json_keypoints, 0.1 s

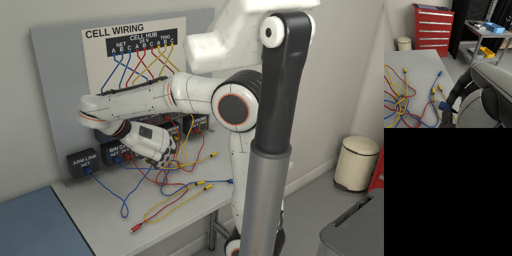R 496 -4 173, 33 -26 -91, -62 -78 0, 0, tips 25 51 154, 26 82 156, 9 64 89, -14 61 79, -31 59 72. Base. Camera -288 468 772, 69 -55 -47, -62 -79 1
{"arm": {"points": [456.9, 26.4, 282.1, 502.6, 3.7, 173.0, 489.9, -12.4, 172.9], "thumb": [24.7, 50.9, 153.7], "index": [25.7, 81.6, 156.1], "middle": [9.3, 63.7, 89.5], "ring": [-14.5, 61.0, 79.5], "little": [-31.3, 59.2, 72.1]}, "base": [0.0, 0.0, 0.000]}

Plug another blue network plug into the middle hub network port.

{"arm": {"points": [504.4, 15.0, 287.3, 554.4, 2.0, 178.5, 546.3, -16.3, 178.8], "thumb": [28.6, 75.9, 140.7], "index": [30.7, 57.6, 142.1], "middle": [9.3, 63.7, 89.4], "ring": [-14.6, 61.1, 78.9], "little": [-30.1, 59.4, 72.6]}, "base": [0.1, 0.1, 0.000]}
